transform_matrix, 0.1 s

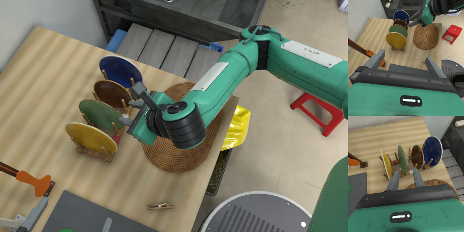R 594 -78 186, 74 -7 -67, 0 -99 10, 36. L 537 175 290, 29 -73 -62, -96 -20 -22, 110. Camera 353 134 882, 19 -34 -92, -88 -48 0
right matrix: 0.669 0.003 0.743 0.594 0.078 -0.995 -0.066 -0.078 0.739 0.102 -0.666 0.186; gripper: 0.036
left matrix: -0.036 -0.956 0.292 0.537 -0.651 -0.199 -0.733 0.175 0.758 -0.216 -0.615 0.290; gripper: 0.110

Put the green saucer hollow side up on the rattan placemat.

right matrix: 0.675 -0.006 0.737 0.597 0.061 -0.996 -0.065 -0.074 0.735 0.089 -0.672 0.180
left matrix: -0.037 -0.956 0.292 0.537 -0.652 -0.199 -0.732 0.174 0.758 -0.218 -0.615 0.290
